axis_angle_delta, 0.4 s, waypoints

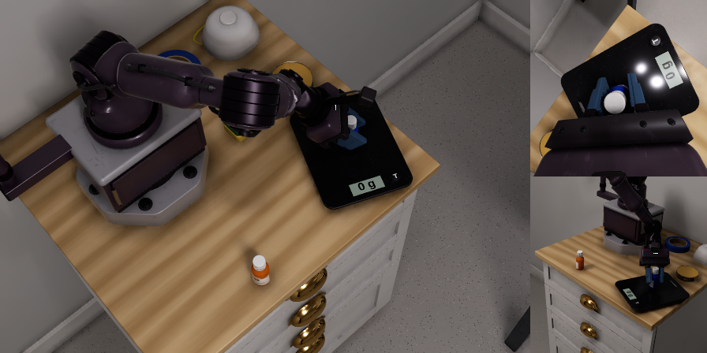R 230 312 61, 42 48 -77, 75 -66 0, 29. Camera 726 -239 1197, -41 29 -87, 65 76 -6

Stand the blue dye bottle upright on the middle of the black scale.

position: -0.1 -0.1 -0.8; rotation: 0.32 0.67 -0.67 0.3; gripper: 0.0
